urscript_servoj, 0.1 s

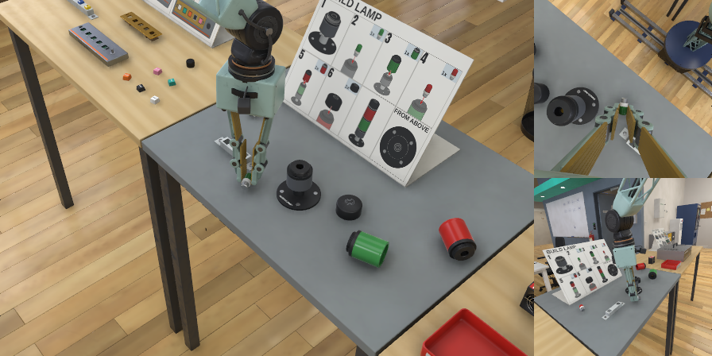R joints 24 45 89 -7 51 -38, 773 -366 42, -12 -4 -99, -31 95 0, 18. Torso joints 78. Base. Camera -48 -996 1009, 59 42 -69, 58 -81 0
servoj([0.4219, 0.7843, 1.5596, -0.1146, 0.8934, -0.6660])
rq_move(229)
set_torso([0.078])
set_base([0.000, 0.000, 0.0000])

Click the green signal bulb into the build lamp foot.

servoj([0.4746, 0.7213, 1.6396, 0.0416, 0.7664, -0.8339])
rq_move(241)
set_base([0.000, 0.000, -0.0002])
